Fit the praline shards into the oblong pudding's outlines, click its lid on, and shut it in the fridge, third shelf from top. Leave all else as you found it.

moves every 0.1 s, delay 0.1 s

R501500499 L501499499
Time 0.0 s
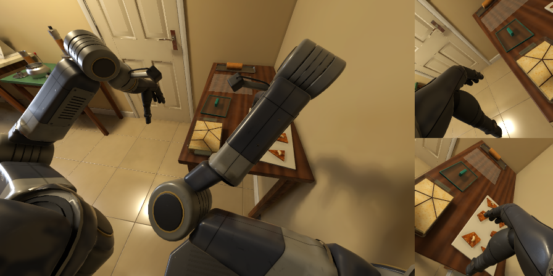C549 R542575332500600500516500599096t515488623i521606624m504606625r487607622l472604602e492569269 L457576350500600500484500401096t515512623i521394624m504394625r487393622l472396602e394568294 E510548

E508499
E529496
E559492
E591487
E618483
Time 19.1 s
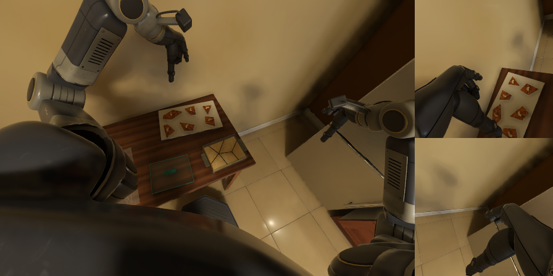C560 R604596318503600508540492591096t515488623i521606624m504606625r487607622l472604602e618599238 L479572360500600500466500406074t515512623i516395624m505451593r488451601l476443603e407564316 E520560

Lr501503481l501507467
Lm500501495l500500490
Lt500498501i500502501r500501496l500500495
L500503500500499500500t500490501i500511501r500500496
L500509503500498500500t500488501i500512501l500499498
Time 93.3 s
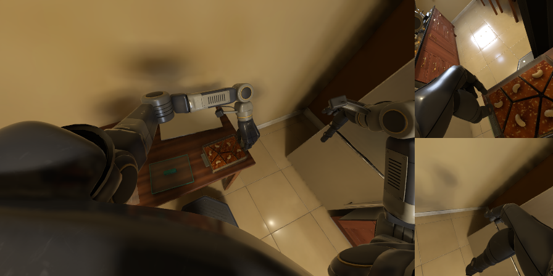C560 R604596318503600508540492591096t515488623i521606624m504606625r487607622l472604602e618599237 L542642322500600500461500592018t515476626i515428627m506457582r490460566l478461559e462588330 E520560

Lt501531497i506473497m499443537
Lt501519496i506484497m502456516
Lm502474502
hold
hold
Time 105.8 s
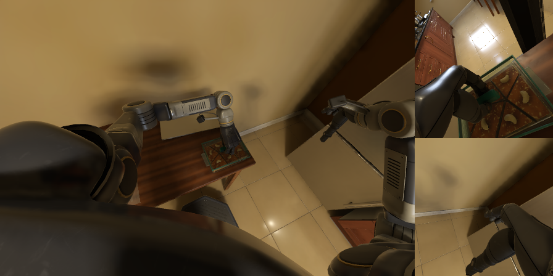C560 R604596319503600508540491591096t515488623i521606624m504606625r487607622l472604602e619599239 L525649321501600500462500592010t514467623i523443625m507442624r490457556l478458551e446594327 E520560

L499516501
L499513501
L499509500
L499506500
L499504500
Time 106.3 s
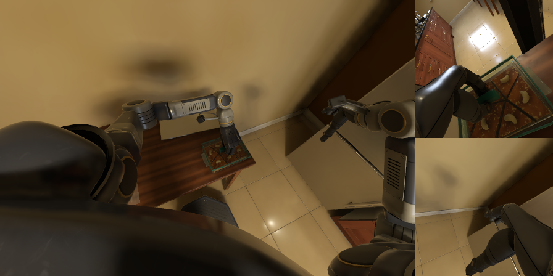C560 R604596319503600508540492591096t515488623i521606624m504606625r487607622l472604602e618599238 L525649320500600500462500592010t515467624i523442625m507442624r490457556l478458551e446594326 E520560

L499504500
L499504500
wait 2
L499503500
L499501500
L498499500
L498497500
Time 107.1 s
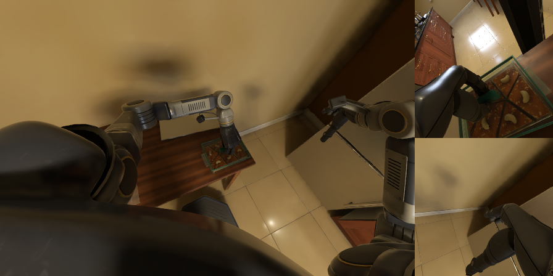C560 R604596318503600508540492591096t515488623i521606624m504606625r487607622l472604602e618599238 L525648320500600500462500592010t515467624i523442625m507441625r490457556l478458551e445594326 E520560

L499495500500498500500
L499494499500497500500
L499496499500498500500
L499498499500498500500
hold
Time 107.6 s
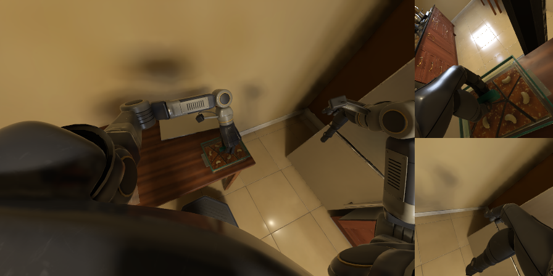C560 R604596318503600508540492591096t515488623i521606624m504606625r487607622l472604602e618599237 L525647320500600500459500591010t515467624i523442625m507441625r490457556l478458551e444593326 E520560

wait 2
L500500499500500499500
L500500500500500498500m498514493
L499501500499500497500
hold
L499502499500500498500
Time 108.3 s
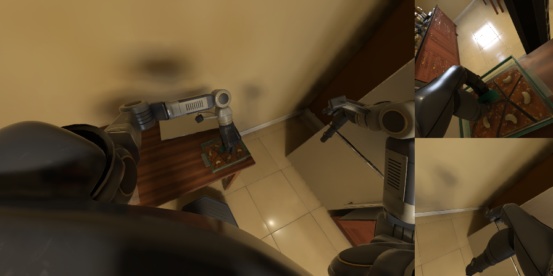C560 R604596318503600508540492591096t515488623i521606624m504606625r487607622l472604602e618599237 L525647320503600499458502591010t515467624i523442625m506441625r490457556l478458551e443595325 E520560

L499503499
L499504499
L499504499
L499503499
L499502499
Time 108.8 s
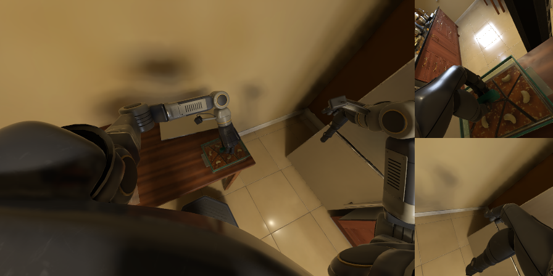C560 R604596318503600508540492591096t515488623i521606624m504606625r487607622l472604602e618599237 L525649320504600499458503591010t515467624i523442625m506441625r490457556l478458551e443596324 E520560

hold
hold
hold
L500500499
L500502499500501500500
L499503499e502498502
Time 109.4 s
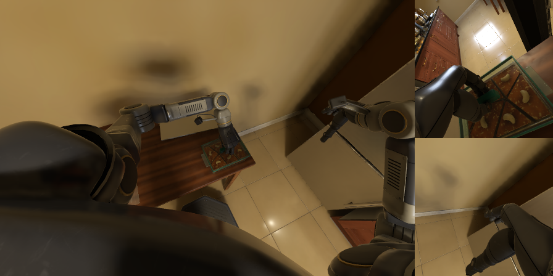C560 R604596318503600508540492591096t515488623i521606624m504606625r487607622l472604602e618599237 L525650320504600499458503591010t515467624i523442625m506441625r490457556l478458551e443596324 E520560

L499504499
L499506499
L499508499
L499510499
L499512499m499512494
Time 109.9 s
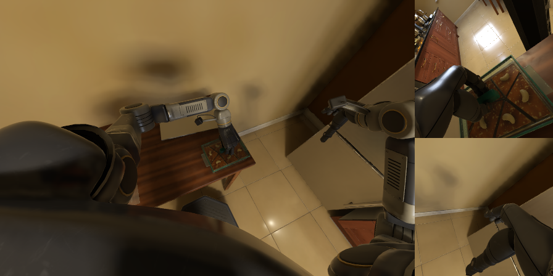C560 R604596318503600508540492591096t515488623i521606624m504606625r487607622l472604602e618599238 L525651321504600499459503591010t514467624i523442625m506442624r490457556l478458551e443596324 E520560

L499513499
L499513499
L500513499
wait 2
L500512499
L500510499
L500507499
L500504499
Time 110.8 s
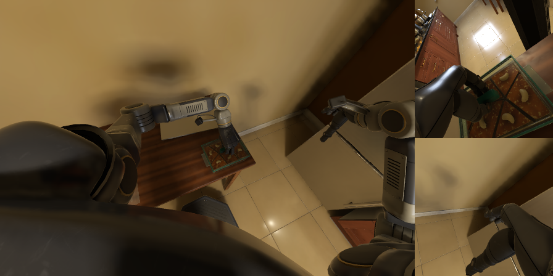C560 R604596319503600508540492591096t515488623i521606624m504606625r487607622l472604602e618599238 L525651321504600499459502591010t514467624i523442625m505442624r490457556l478458551e444596325 E520560

L500501499
L500499499
L500498499
L500497499
hold
hold
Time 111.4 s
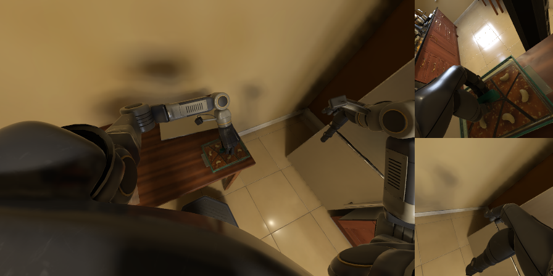C560 R604596318503600508540492591096t515488623i521606624m504606625r487607622l472604602e618599237 L525651320504600499459503591010t514467624i523442625m505441625r490457556l478458551e443596324 E520560

hold
L500499499t502486495i499507497m500507497
Lt500500499i500501500m500501500
L500494499t500501500i500498500m500499500
L499488499t500502500i500497500m500497500
L497478500t500502500i500496500m500496500e497489506
L495469502t500507500i500492500m500492500r500501502l500501501e496484508
L490462507t500509500i500490500m501490500r501503503l501502505e493483508
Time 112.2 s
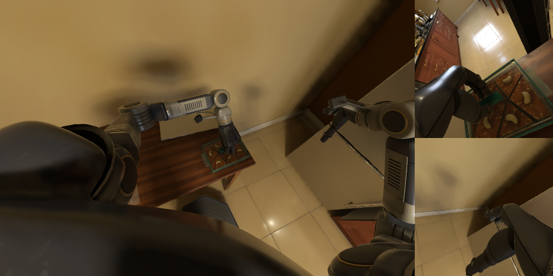C560 R604596318503600508540492591096t515488623i521606624m504606625r487607622l472604602e618599237 L524643321504600499459503591018t514471624i523438625m505437625r490457556l478458551e441592326 E520560

L486457510t501507500i501492500r500502506l500501503e491482507
L483457511r500501504l501502505e490480506
L483460512l500501504e491480506
L487469509r500500502l501501504
L491480506r500500502
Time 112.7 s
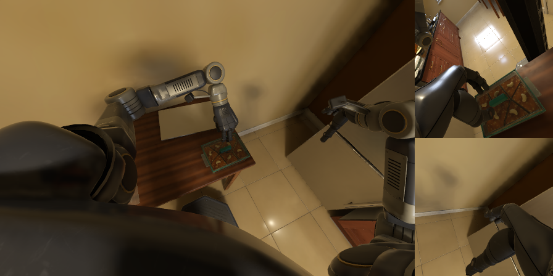C560 R604596318503600508540492591096t515488623i521606624m504606625r487607622l472604602e618599238 L517620327504600499459503591035t515479624i524428625m506428625r490460562l478461557e436582329 E520560

L495491502r500500502
L498498500r500500502l500500501
Lr500500502
L500500499r500500502
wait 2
E493496
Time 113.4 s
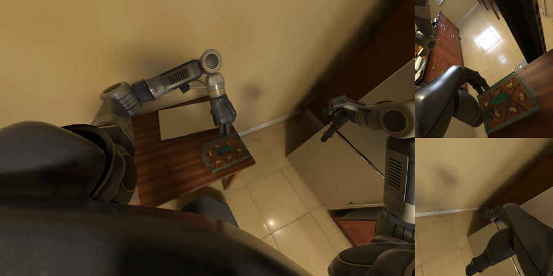C560 R604596318503600508540492591096t515488623i521606624m504606625r487607622l472604602e618599238 L515617328504600499459503591036t515479624i524428625m506428625r490460566l478461560e436581329 E520560

E472484
E442466
E409447
E382431
E363419
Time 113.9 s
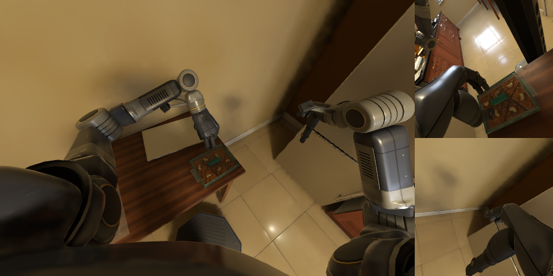C551 R577599340501600508513492599096t515488623i521606624m504606625r487607622l472604602e612602266 L489620325504600500436503576036t515479624i524428625m506428625r490460566l478461560e412583305 E504551

E355415
E359417
E375427
E402442
E436462
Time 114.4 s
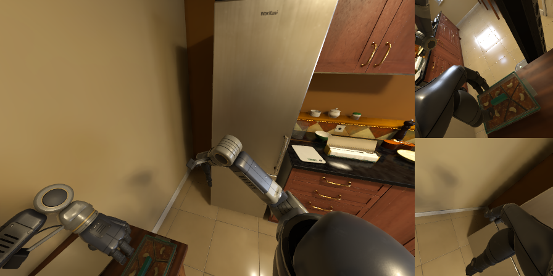C526 R483608356495600507442492581096t515488623i521606624m504606625r487607622l472604602e559611327 L429629286503600503401503512036t515479624i524428625m506428625r490460566l478461560e386593218 E461526

hold
hold
hold
hold
hold
